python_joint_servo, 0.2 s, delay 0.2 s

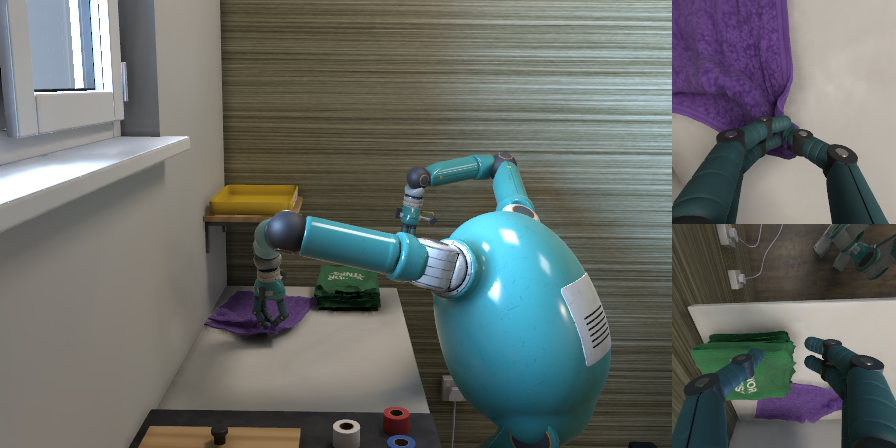R joints 139 87 -98 127 -71 75 117, 425 -198 193, 14 11 -98, -63 78 0, 45, tips 0 -31 146, 12 30 146, -12 30 147. L joints 120 75 -106 97 -72 56 -129, 557 243 53, 11 -19 -98, -98 -19 -7, 0, tips 0 5 143, 12 -1 143, -12 -8 145. Torso joints 403. Base. Camera -623 1474 702, 60 -77 -21, -79 -62 1
right.servo_j([2.419, 1.514, -1.702, 2.210, -1.238, 1.301, 2.037])
right.gripper.move(0.045)
right.move_thumb(0.000, -0.031, 0.146)
right.move_index(0.012, 0.030, 0.146)
right.move_middle(-0.012, 0.030, 0.147)
left.servo_j([2.089, 1.307, -1.850, 1.695, -1.250, 0.983, -2.252])
left.gripper.move(0.000)
left.move_thumb(0.000, 0.005, 0.143)
left.move_index(0.012, -0.001, 0.143)
left.move_middle(-0.012, -0.008, 0.145)
torso.move(0.403)
base.move(0.000, 0.000, 0.000)

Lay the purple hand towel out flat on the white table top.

right.servo_j([2.419, 1.517, -1.702, 2.211, -1.239, 1.301, 2.036])
left.servo_j([2.090, 1.307, -1.850, 1.697, -1.252, 0.984, -2.249])
left.move_thumb(0.000, -0.010, 0.134)
left.move_index(0.012, 0.007, 0.139)
left.move_middle(-0.012, 0.006, 0.139)
base.move(-0.007, -0.014, 0.094)
